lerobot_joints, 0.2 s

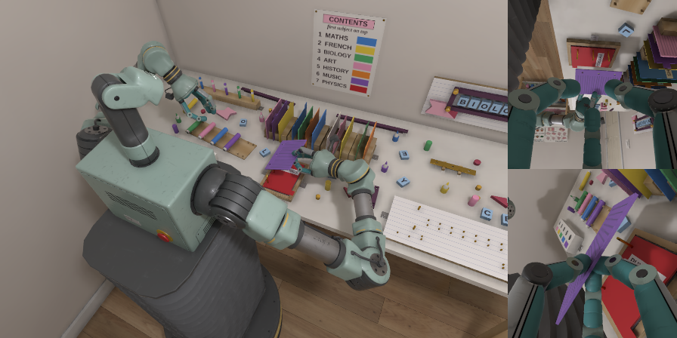R joints 9 56 -15 111 -77 65 -90, 421 -200 138, 24 93 -29, 1 -30 -95, 1, tips 0 -10 147, 6 5 146, -6 5 145. L joints 66 45 -40 131 -115 109 83, 381 107 272, 6 -57 -82, 82 50 -29, 29, tips 0 23 147, 19 -11 147, -20 -11 147. Torso joints 366. Base. Camera -272 -497 996, 52 36 -77, 46 -88 -10
{"right_j1.pos": 8.8, "right_j2.pos": 56.2, "right_j3.pos": -14.9, "right_j4.pos": 110.8, "right_j5.pos": -77.5, "right_j6.pos": 64.8, "right_j7.pos": -90.3, "right_grip.pos": 1, "right_thumb_x.pos": 0.0, "right_thumb_y.pos": -10.0, "right_thumb_z.pos": 146.8, "right_index_x.pos": 5.7, "right_index_y.pos": 4.7, "right_index_z.pos": 145.6, "right_middle_x.pos": -6.3, "right_middle_y.pos": 4.9, "right_middle_z.pos": 145.4, "left_j1.pos": 66.4, "left_j2.pos": 44.9, "left_j3.pos": -40.2, "left_j4.pos": 131.0, "left_j5.pos": -115.3, "left_j6.pos": 109.4, "left_j7.pos": 82.7, "left_grip.pos": 21, "left_thumb_x.pos": 0.0, "left_thumb_y.pos": 22.9, "left_thumb_z.pos": 146.8, "left_index_x.pos": 19.4, "left_index_y.pos": -11.1, "left_index_z.pos": 146.8, "left_middle_x.pos": -19.7, "left_middle_y.pos": -11.4, "left_middle_z.pos": 146.8, "t1.pos": 366.2, "forward.pos": 0.0, "left.pos": 0.0, "turn_left.pos": 0.0}

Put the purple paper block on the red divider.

{"right_j1.pos": 1.3, "right_j2.pos": 49.9, "right_j3.pos": -12.0, "right_j4.pos": 104.6, "right_j5.pos": -70.0, "right_j6.pos": 68.1, "right_j7.pos": -104.5, "right_grip.pos": 0, "right_thumb_x.pos": 0.0, "right_thumb_y.pos": 0.1, "right_thumb_z.pos": 141.6, "right_index_x.pos": -3.4, "right_index_y.pos": -2.3, "right_index_z.pos": 139.1, "right_middle_x.pos": 2.4, "right_middle_y.pos": -1.2, "right_middle_z.pos": 139.6, "left_j1.pos": 66.4, "left_j2.pos": 44.9, "left_j3.pos": -40.3, "left_j4.pos": 130.9, "left_j5.pos": -115.4, "left_j6.pos": 109.4, "left_j7.pos": 82.7, "left_grip.pos": 21, "left_thumb_x.pos": 0.0, "left_thumb_y.pos": 22.8, "left_thumb_z.pos": 146.8, "left_index_x.pos": 19.8, "left_index_y.pos": -11.2, "left_index_z.pos": 146.9, "left_middle_x.pos": -20.0, "left_middle_y.pos": -11.5, "left_middle_z.pos": 146.9, "t1.pos": 366.2, "forward.pos": 0.1, "left.pos": -0.2, "turn_left.pos": 0.0}
